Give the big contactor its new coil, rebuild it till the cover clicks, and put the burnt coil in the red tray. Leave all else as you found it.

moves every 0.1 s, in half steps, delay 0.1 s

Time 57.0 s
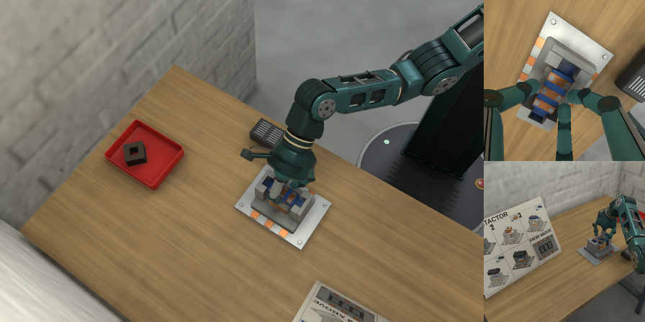C563 R515737356496600496555506583036t500453653i514508652m486508652e587692397

R492472571t500482499i527516500m473516500
R491494596503502497500t500483500i523513500m477513500
R491510604503502497500t500491500
R491518604503502497500t500497500
R491520602503502497500t500503500
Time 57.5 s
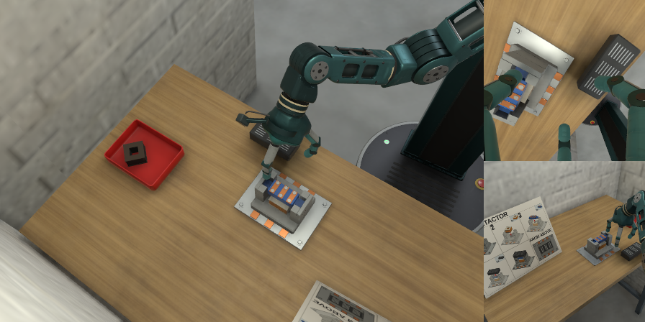C563 R513734377498600498557503582102t500430653i547527653m453527653e586694406

R491526596t500504500
R492538586503502499500t500504500
R495546557503502499500t500504500
R499546525t500505500
R501530504t500505500
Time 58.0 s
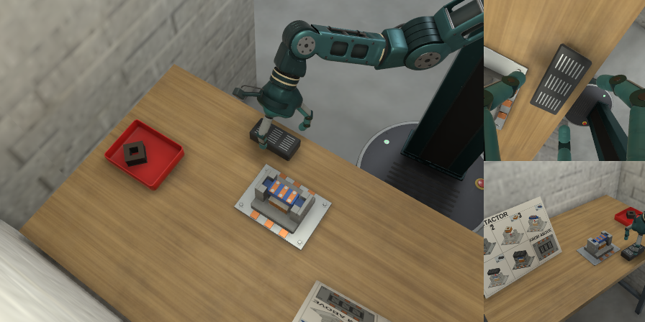C563 R511742397500600499558501581101t500435653i549528652m451528653e586696416

Rt500505500
R500500500t500504500
Rt500504500
R500502500
R498520499
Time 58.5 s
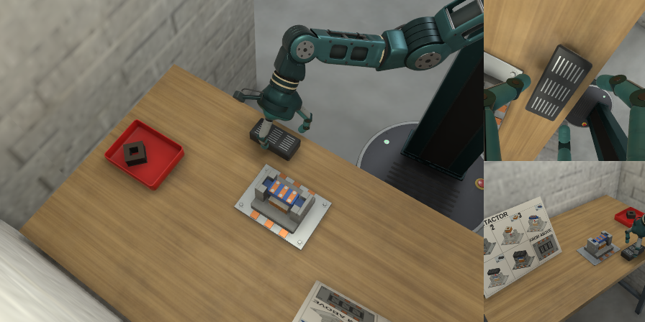C563 R511745397499600500558501581096t500442653i549528652m451528653e587696417

R497540497
R499544497
R499534497
R500518500
R500506500
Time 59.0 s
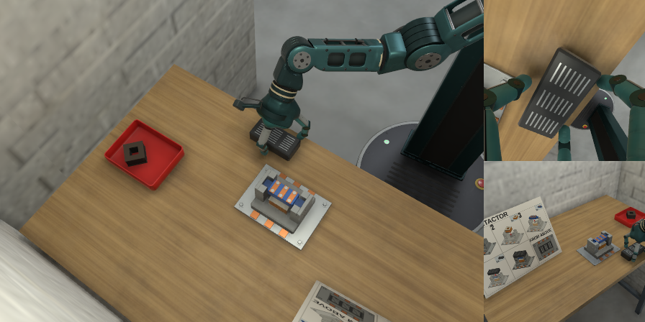C563 R511753397500600500558500581096t500443653i549528652m451528653e587696417

hold
Rt500502500i498499500m502499500
Rt500504500i496498500m504498500
hold
Rt500504500i496498500m504498500
Rt500504500i496498500m504498500
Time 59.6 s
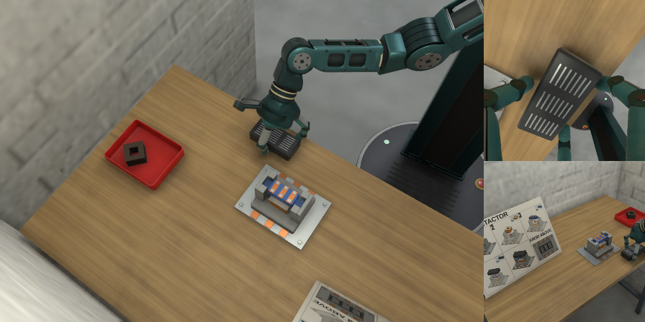C563 R511754397499600500558501581089t500447653i545526652m454526653e587696417

Rt500505500i496498500m504498500
Rt500505500i496498500m504498500
Rt500505500i496497500m504497500
Rt500501500i496497500m504497500
Rt500499500i496497500m504497500
Ri496497500m500500499
